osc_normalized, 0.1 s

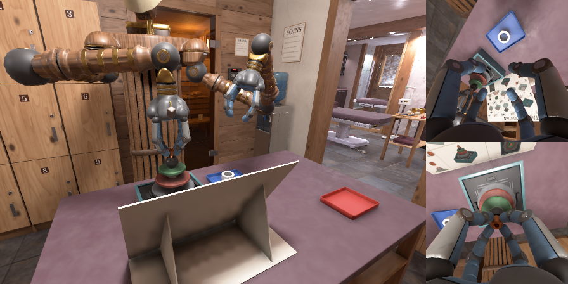R 666 -6 235, 0 0 -100, -75 -66 0, 24, tips 0 -23 178, 21 1 178, 0 21 178, -22 0 178. L 576 283 318, 6 -34 -94, -16 93 -34, 72, tips 0 46 179, 46 0 179, 0 -46 179, -46 0 179. Base. Camera 1294 -85 469, -89 32 -32, 34 94 1

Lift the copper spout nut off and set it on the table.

[0.000, -0.003, 0.044, 0.005, -0.002, -0.012, 0.91, 0.000, 0.000, 0.000, 0.000, 0.000, 0.000, 0.000, 0.000, 0.000, 0.000, 0.000, 0.000, 0.008, -0.029, -0.035, 0.001, -0.024, -0.056, 0.26, 0.000, 0.000, 0.000, 0.000, 0.000, 0.000, 0.000, 0.000, 0.000, 0.000, 0.000, 0.000, 0.000, 0.000, 0.000]
